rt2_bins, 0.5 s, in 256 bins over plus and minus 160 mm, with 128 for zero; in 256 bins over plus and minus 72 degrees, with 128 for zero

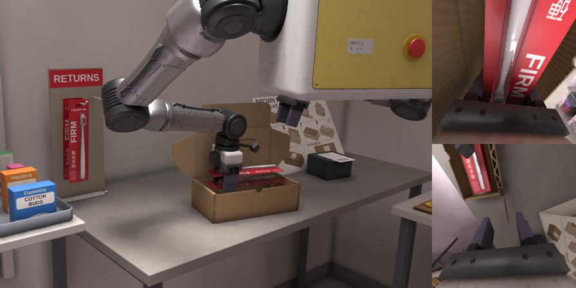R 520 -163 238, 0 24 -97, 99 11 2, 44. L 437 68 82, 8 1 -100, -99 -10 -8, 55. Base. Camera -763 542 496, 91 -34 -23, -34 -94 4

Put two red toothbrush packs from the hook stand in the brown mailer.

0 128 128 128 128 128 128 135 133 128 82 129 126 128 64 128 128 128
